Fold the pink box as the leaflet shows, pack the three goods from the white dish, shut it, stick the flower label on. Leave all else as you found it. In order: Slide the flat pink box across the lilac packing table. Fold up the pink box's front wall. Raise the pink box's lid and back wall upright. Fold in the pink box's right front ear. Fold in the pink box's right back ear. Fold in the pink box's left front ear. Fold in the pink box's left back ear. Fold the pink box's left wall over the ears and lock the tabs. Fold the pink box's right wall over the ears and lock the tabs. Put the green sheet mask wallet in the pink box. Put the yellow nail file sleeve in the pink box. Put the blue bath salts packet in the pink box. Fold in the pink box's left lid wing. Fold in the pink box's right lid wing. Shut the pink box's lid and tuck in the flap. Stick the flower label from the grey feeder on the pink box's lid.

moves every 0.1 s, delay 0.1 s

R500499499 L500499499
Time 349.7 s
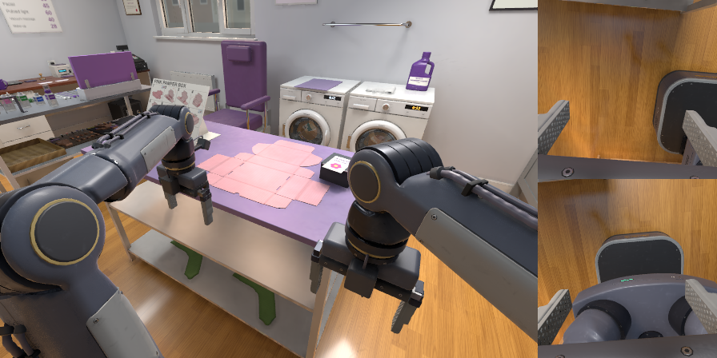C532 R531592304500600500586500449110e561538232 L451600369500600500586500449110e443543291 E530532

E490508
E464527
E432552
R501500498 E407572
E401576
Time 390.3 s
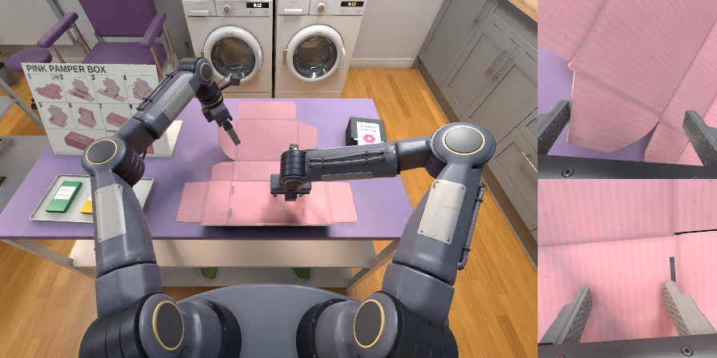C555 R514671354500596528600500499069e586588324 L468649401529596498541486410110e418603332 E500555

L501470481493502496500
L501471478494502497500
L502472474497502499500e487491493
L502473470501503500500
L499476463505508499500
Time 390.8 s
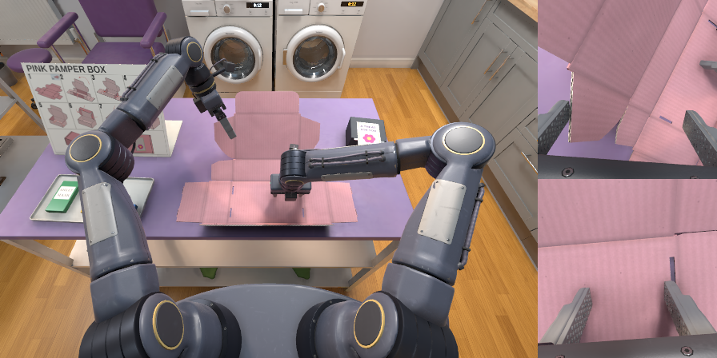C555 R514672354500596528600500499069e586588324 L468633390533594489537477410110e415597330 E500555

L497481458509514498500
L496490455511516498500e461497473
L496498454511516497500e461504471
L494506456510516491500e458518468
L492511460509516484500e458533466
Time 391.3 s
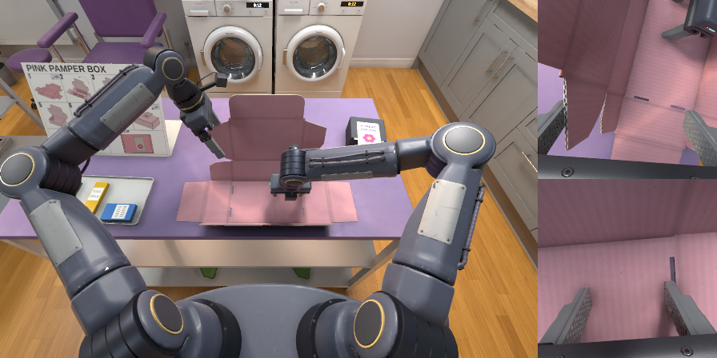C555 R514671354500596528600500499069e586588325 L466627368536593499513494401110e395593316 E500555

L493519469508516480500e463548467
Re499508503 L496525479508515480500e474556473
L498530488510516480500
L498531495513517479500
L499531501516517480500
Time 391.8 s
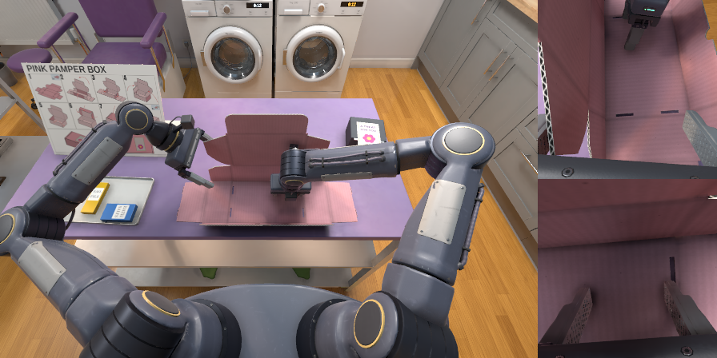C555 R514671354500596528600500499069e586589325 L463640356567574500484514402110e378619300 E500555

L500530505518517482500
L501528507520516483500e514555488
L502527508521514484500e518551490
L502524509520512487500e518539494
L503522509518510491500e513523498
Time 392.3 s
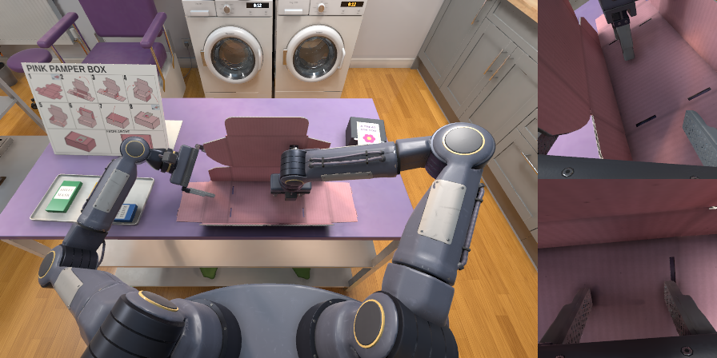C555 R514671354500596528600500499069e587589325 L463654359588548500470555422110e382649292 E500555

L502516506511506496500e504507500
L501511502e499498500
L501511500502501501500
L502514500503500502500
L502514500503500502500
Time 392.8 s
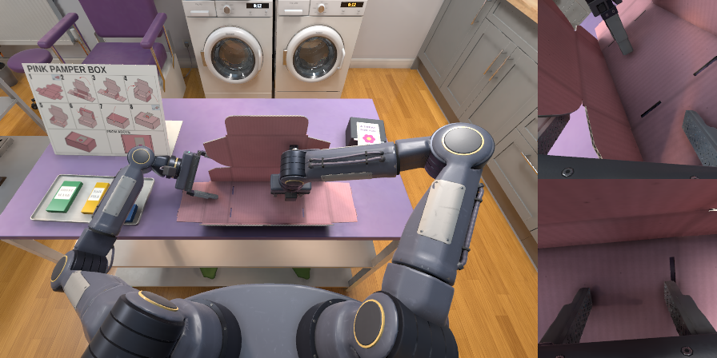C555 R514672355500596528600500499069e586589325 L463661362591541500469568433109e385656291 E500555

hold
R501512500
hold
R501510500499500500460
R503502499499500500460
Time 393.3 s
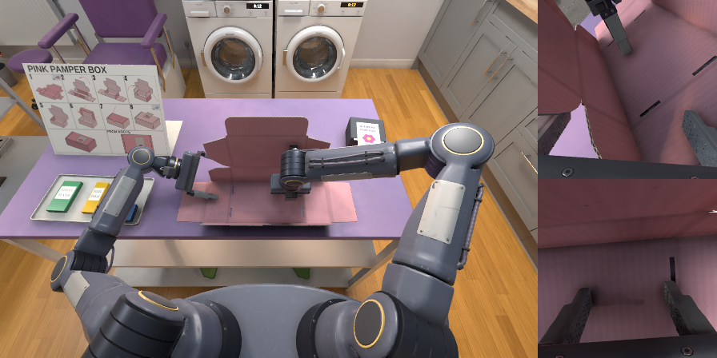C555 R514672355500596529600500499069e586589325 L463661362591541500469567433108e385656291 E500555

R507493496499499501460
R521484485498498507500
R534479475498497515460e561490452
R543482469498496519460e572496434
R543488469498495519463e567503425
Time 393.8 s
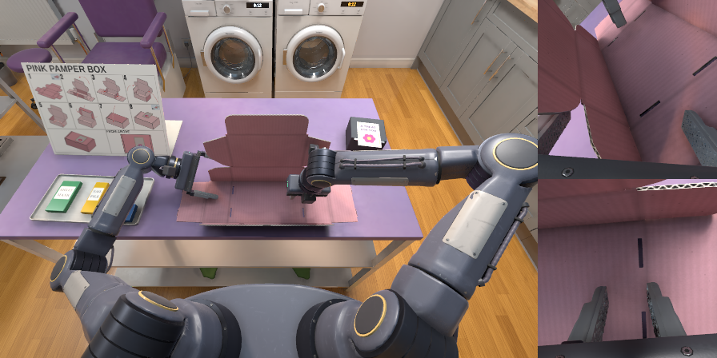C555 R524665347485595526599515503030e600585314 L463661361591541499469567432108e385655290 E500555

R543494470498495519500e556504419
R541500471499495518500e541500419
R536504469500496516500e527500425
R529506464500497513500e521509430
R514507461501498507500e513512446
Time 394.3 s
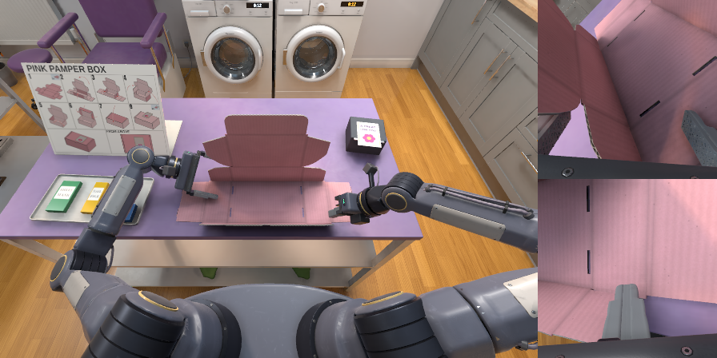C555 R545664330454586522589545510000e626585272 L463661362591541499469567432108e385655291 E500555

R501509461501499504500
R486510475505498507500
R476509494509496512500
R483498516508497509500
R495486532e502512518
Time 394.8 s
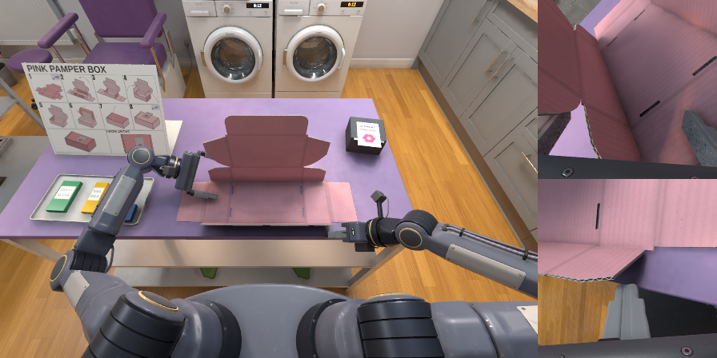C555 R541668319440575527580557519000e631595254 L463661362591541499469567432108e385655291 E500555

R493482538502500498500e496493534
R482485535503501496500e489478547
R471491526504503492500e481469556
R464497517505505490500e473472561
R461503508505505489500e471488563
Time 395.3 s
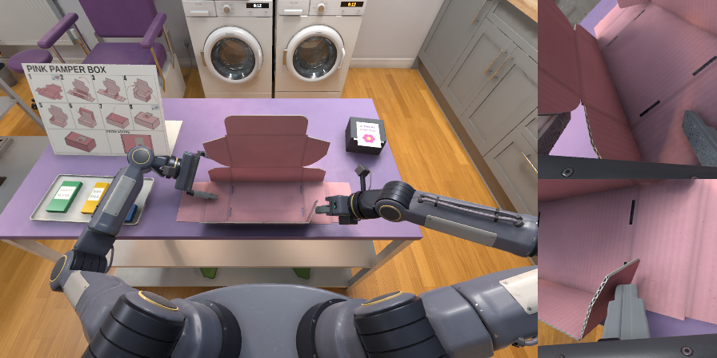C555 R532661335447578533585549520000e627590274 L463661362591542499469567432108e384655290 E500555

R462507501505505489500
R467509494504506490500
R474510488502505492500
R482510486501504495500
R490509487500502497500
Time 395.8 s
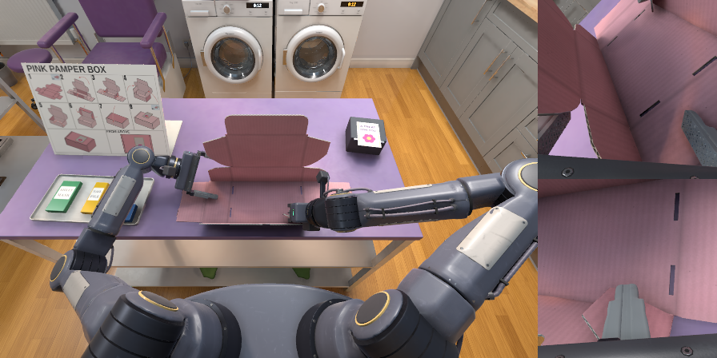C555 R515665333464583542593532515000e611591306 L463661361591541499469567432108e385655290 E500555

R496505492
R500501498
R509494508499498503500
R520487519499496507500
R530486517498496510500
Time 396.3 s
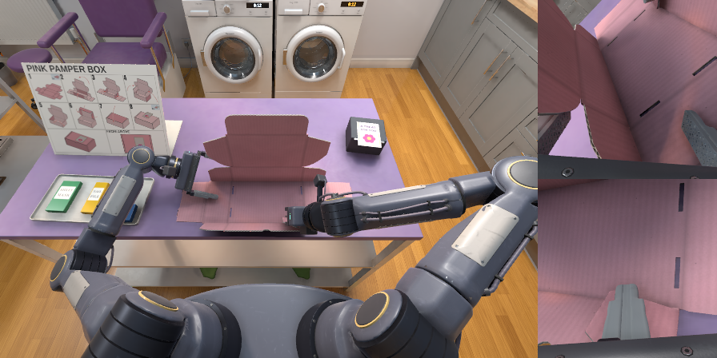C555 R516665333463583541593534516000e610593308 L463661361591541499469567432108e385655290 E500555

R534488510496495510500e527475442
R533494512493497507500e517484458
R530500518489499503500e510500480
R527503520485500501500e508516495
R530504524482500500500e507526504
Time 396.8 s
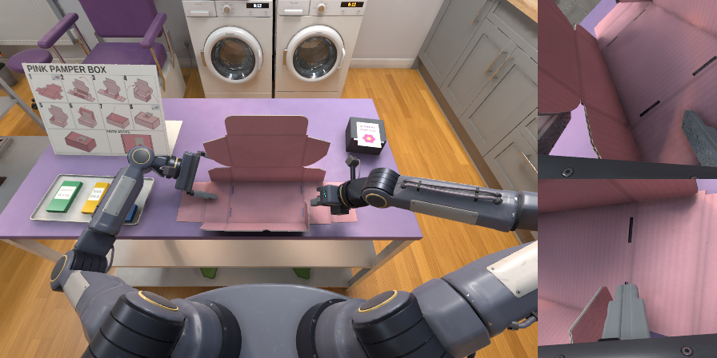C555 R533662342451583528587547514000e622585285 L463661362591541499469567432108e385655291 E500555

R536505531478499500500e502531516
R532504539480499501500e494527527
R519503546487499501500e486521535
R507503548493500500500e482518536
R500504547498500501500
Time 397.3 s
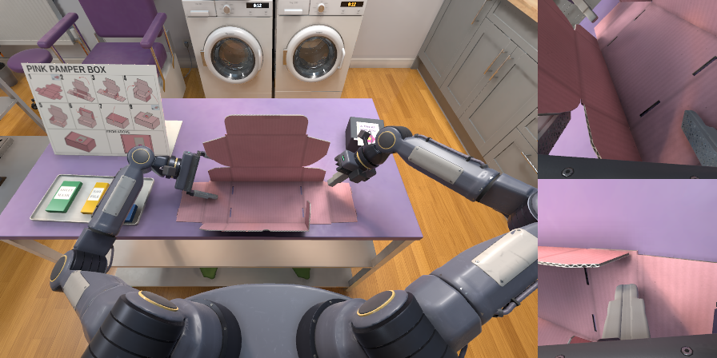C555 R547664362449586502586551500000e621598295 L463661361591541499469567432108e384655290 E500555

R490505534502500507500
R479506515506500516500
R480505501507500517500
R490502498
hold
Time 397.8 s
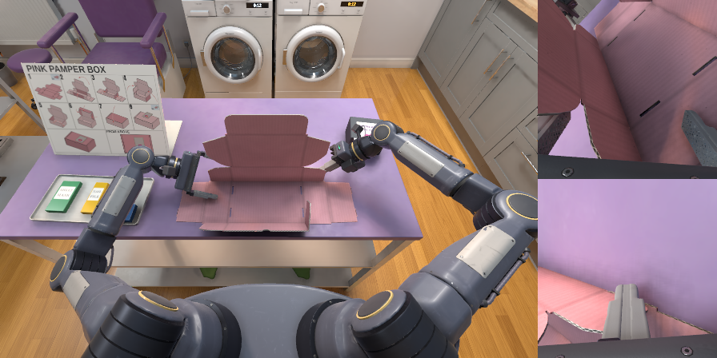C555 R541666373434575506575566503000e617612302 L463661361591541499469567432108e384655290 E500555

R499499500501500500500
hold
hold
R500499499
R500499497501500500500
R501499483508500500500
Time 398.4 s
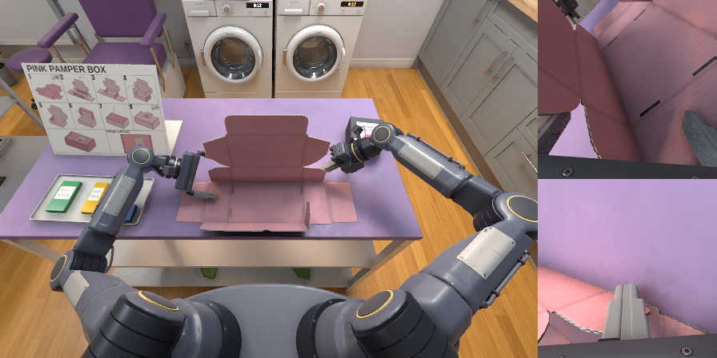C555 R541666373433574506574567504000e618613301 L463661361591541499469567432108e385655290 E500555

R501500468515500500500e524499461
R493499463516500500500e521499462
R481499466515500500500
R471499475514500500500
R465500483513500500500
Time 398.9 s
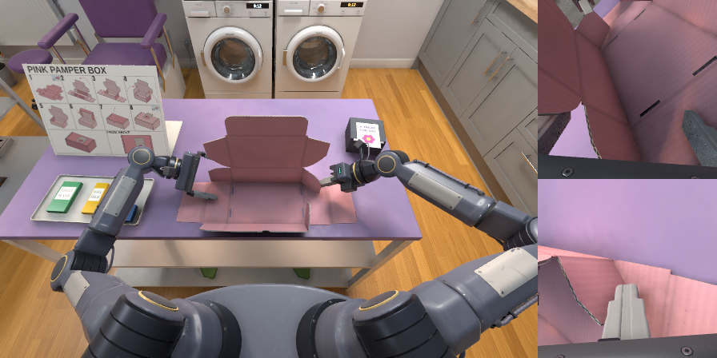C555 R537667359434571524575563519000e626611287 L463662361591542499469567432108e385656290 E500555

R461500495513500500500e489480520
R461500504513500500500e483478529
R467499513510499500500
R474499518506499500500
R484501517
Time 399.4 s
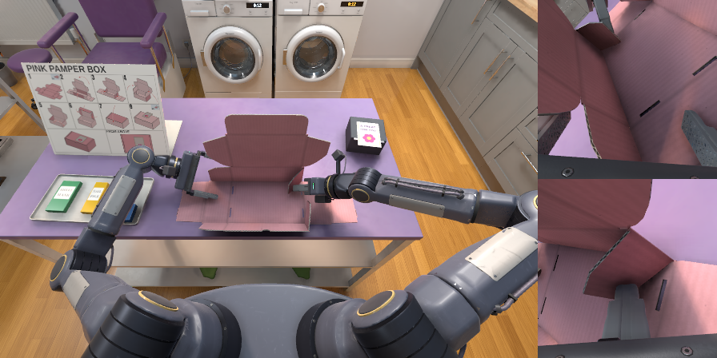C555 R518666357434564539575557533000e620601297 L463661361591541499469567432108e385655291 E500555

R492501513
R498500508
R501499500
R510499487
R519498476499501500500
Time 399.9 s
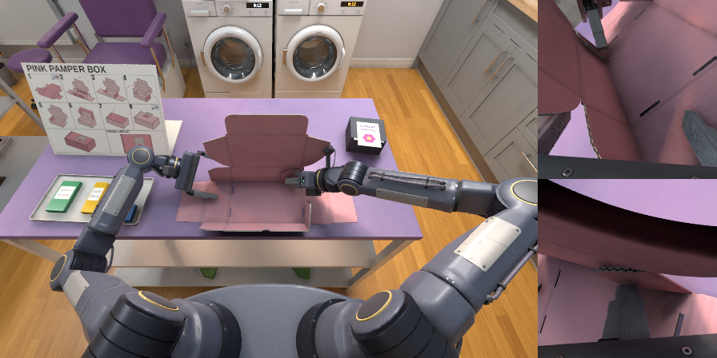C555 R514666363434563540575557534000e616602303 L463661361591541499469567432108e385655290 E500555

R516494479501504496500e510489481
R508490486504506492500e508500488
R503488492506508491500e504511496
R503487494506509491500
R504484490508511488540
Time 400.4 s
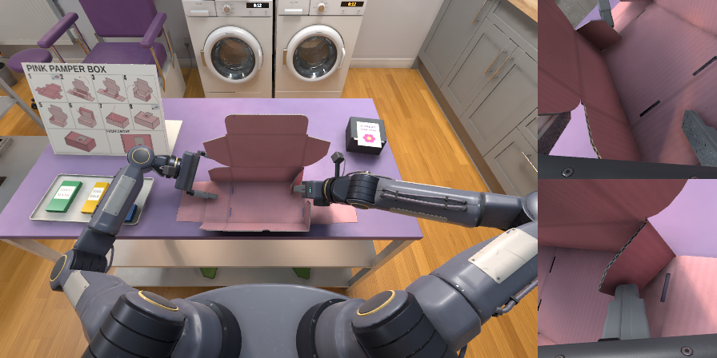C555 R520662354444567548582548530000e621601295 L463661361591541499469567432108e385655291 E500555

R506479483511515483540
R509475476514518480540
R512476470514518480540
R513483469513517481540
R511499479510513485540
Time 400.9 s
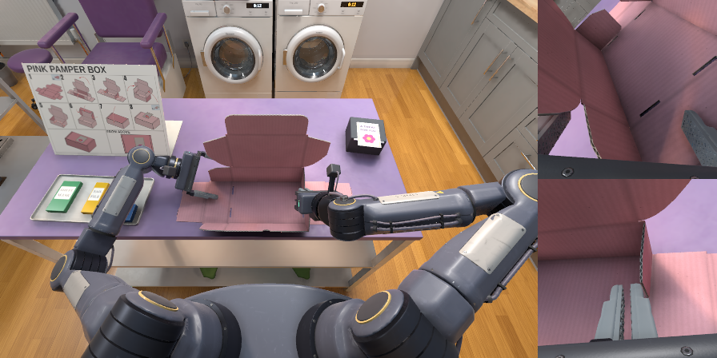C555 R524652343481566572598516512013e611597307 L463661362591541499469567432108e385655291 E500555

R507515493506509490532e456499535
R504530504e474507520
R502536511497501498496e493514506
R501531513485500499500e512501492
R500524512476500499500
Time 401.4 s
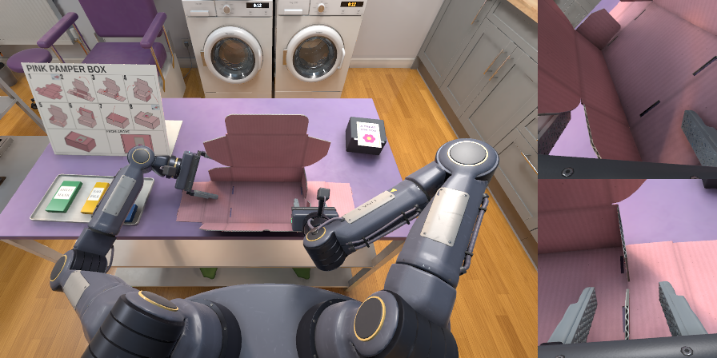C555 R527660340501561579600500498060e594598323 L463661361591541499469567432108e385655291 E500555

R499516509473500500500
R499513509476500501500
R498508513488500501500
R499505515496500501500
R499505512496500500500
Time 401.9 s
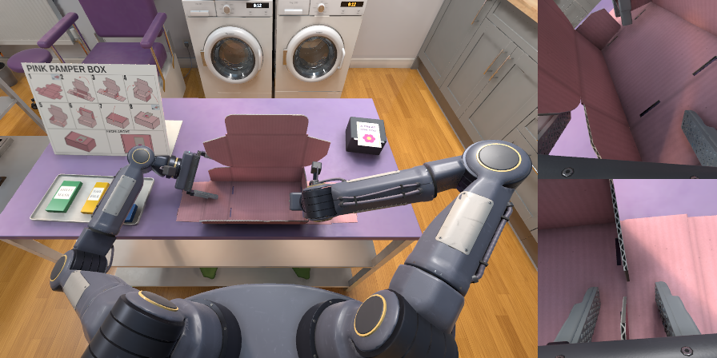C555 R527669347501586550600500498052e600592317 L463661362591541499469567432108e385655291 E500555

R499506509495500500500
R497507505497499500500
R498506503499500500460
R499505500500500500460
R500504500500500500460
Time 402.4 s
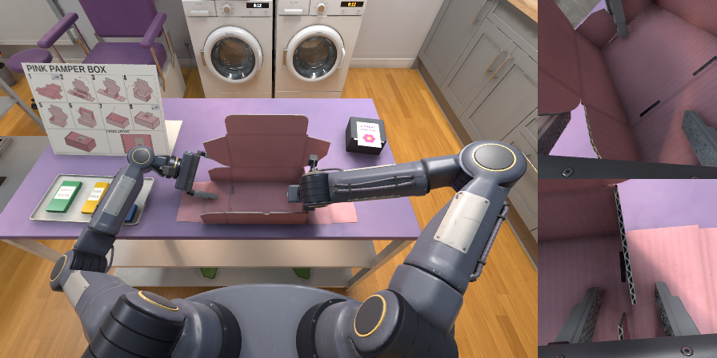C555 R526671351501589545600500499052e599593318 L463661362591541499469567432108e385655291 E500555

hold
R502505500500500500460
hold
R501504500
R500504500501500499500
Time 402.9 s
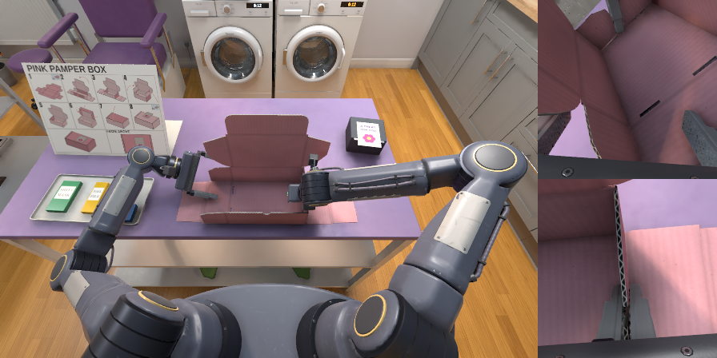C555 R526671351500590544600501499003e599593318 L463661362591541499469567432108e385655291 E500555

hold
hold
R500506501 L501501501502500502500
R499508502500500500500 L496489502499500502490
L481481501493497502460
L467479500488493503460
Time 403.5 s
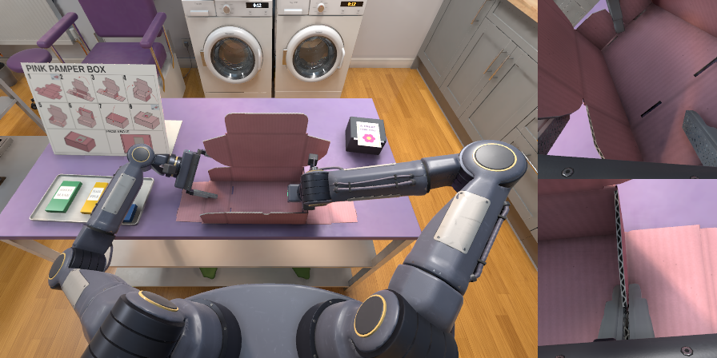C555 R526671351500590544600500499002e599593318 L463659362591542498468565431110e384653291 E500555

L465483497483489504460e484479490
L470487493478487505460
R500508501 L479494485472483506460
L488501479468479507460
L492503476465477508460e483475477
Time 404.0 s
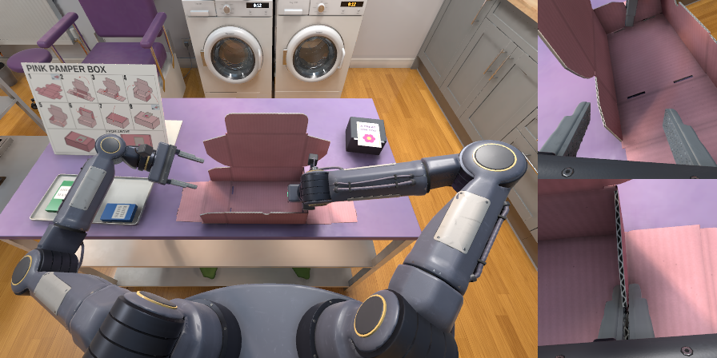C555 R526671351500590544600500499002e599593318 L447651359587550501482533407068e375641285 E500555

L493504475465477508460e486474480
L493504475465476508461e487470480
L494504473465475507500
L499506471466473507500
L503509470468472507500
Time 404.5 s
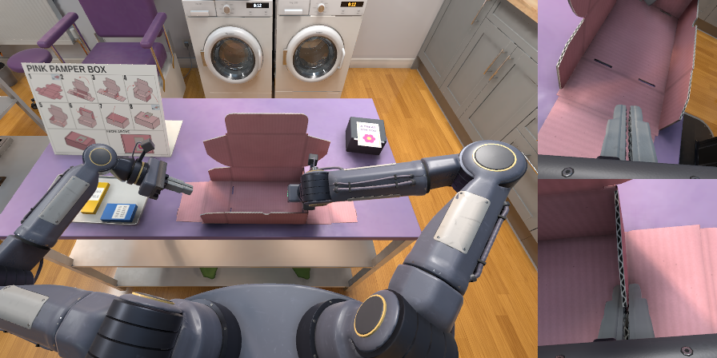C555 R526671351500590544600500499002e599593318 L443653345578563501526470408000e367625273 E500555

L505510468469471507500e494465478
L506511468470470508500e498463482
L509512469471471508500
L512513472474472507500
L519517481484477505500
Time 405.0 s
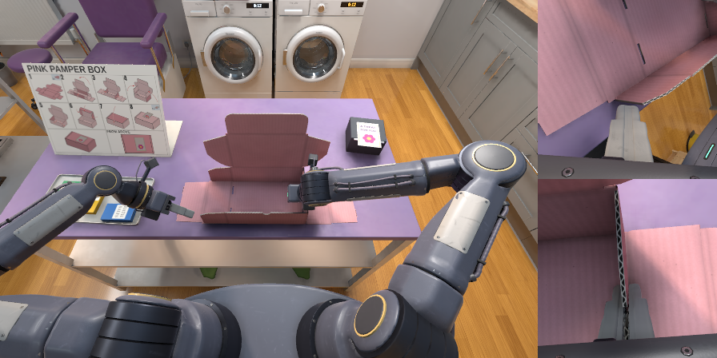C555 R526671351500590544600500499002e599593318 L446659328567575501570438463000e364605263 E500555

L524520493493482503500
L515512516498490501500e504499523
L504503535498497501500e504507532
L508499540496500503500e511504547
L521498536493500505500e517495555
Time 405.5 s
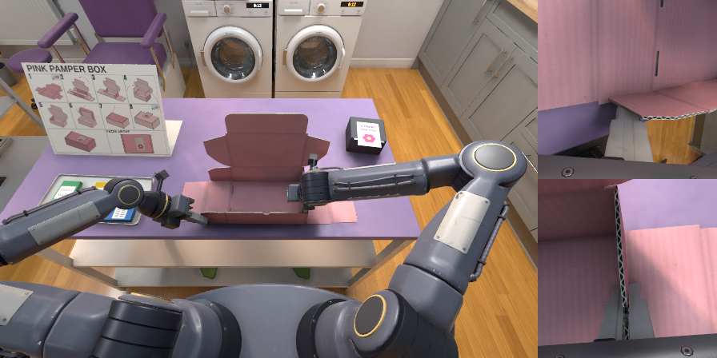C555 R526671351500590544600500499002e599593318 L453666330561579506579439494000e367598271 E500555

L532499525492500508500e525486558
L537499515492500511500e532481556
L539499504492500512500e536479551
L538500495493500512500e537481543
L533500487495501511500
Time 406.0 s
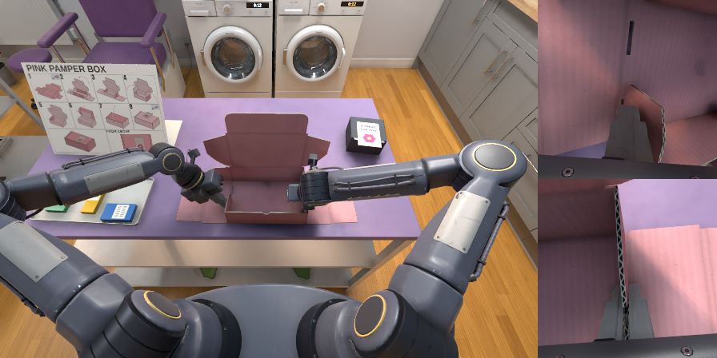C555 R526671351500590544600500499002e599593318 L469666342548588494588452502000e381591301 E500555

L525500482498501510500
L515500482500500506500
L509500486500500503500
L503500492
L499500499
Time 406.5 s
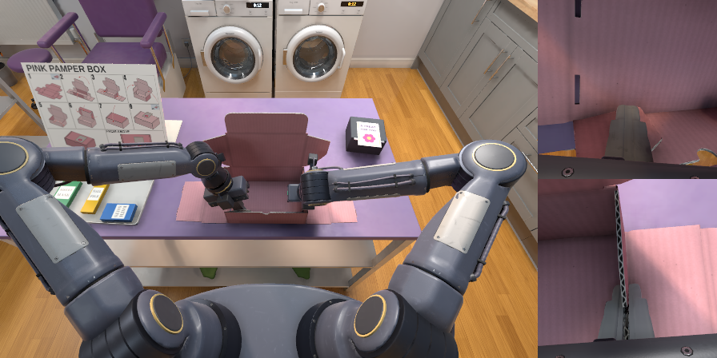C555 R526671351500590544600500499002e599593318 L481666334534593490594466503000e394582311 E500555

L490500511500500496500
L481499522501500491500
L470499522503499489500e467523475
L464498514505499489500e465520466
L459493511506499493500e470511463
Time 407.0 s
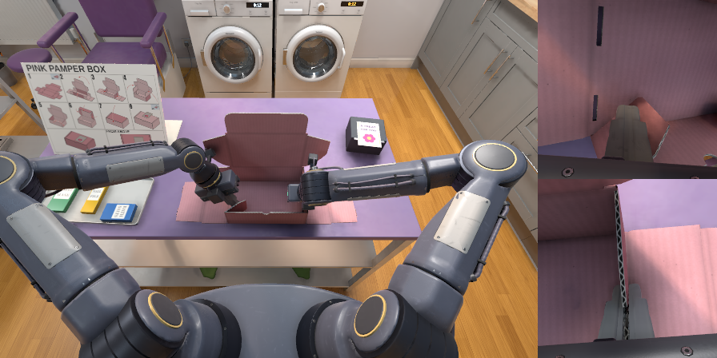C555 R526671351500590544600500499002e599593318 L474665341543590491590457503000e386588305 E500555

L457489513504500497500e479504469
L455493524503500499500e487507481
L458500535503500500500e494514496
L472504544e503519514
L487504548501500500500
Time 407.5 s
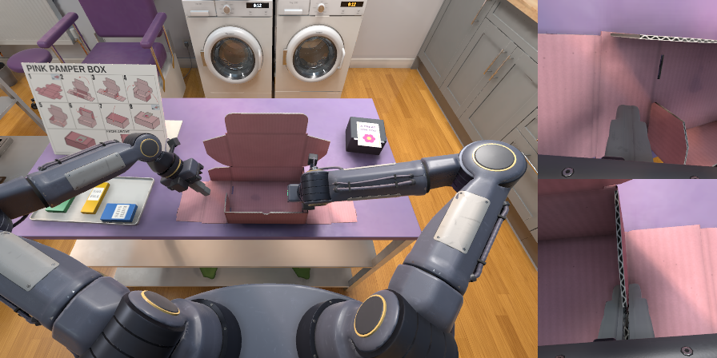C555 R526671351500590544600500499002e599593318 L451663353550587499587450499000e375594293 E500555

L499504548501500499500
L506505543501500497500
L516506523504500489500
L523505505507500482500e492536494
L516502497506500486500
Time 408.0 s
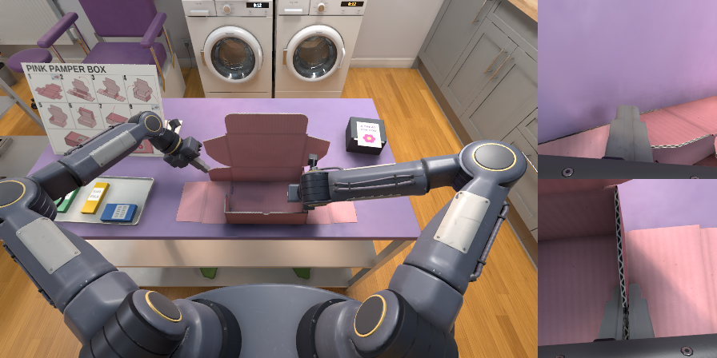C555 R526671351500590544600500499002e599593318 L450665374557582501582443498000e381605305 E500555

L507500498
hold
hold
L499500483508500500500
L499499467515500500500
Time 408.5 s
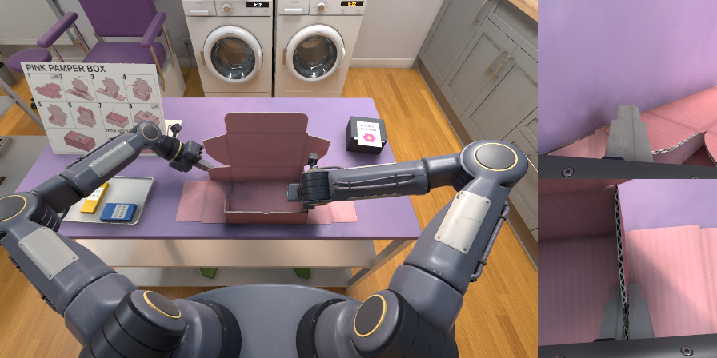C555 R526670351500590544600500499002e599593318 L454665374567574505574433494000e379611303 E500555

L507498460517500500500e477495457
L519498465515500500500e486495470
L529499474514500500500
L535500484514500500500
L539500494514500500500
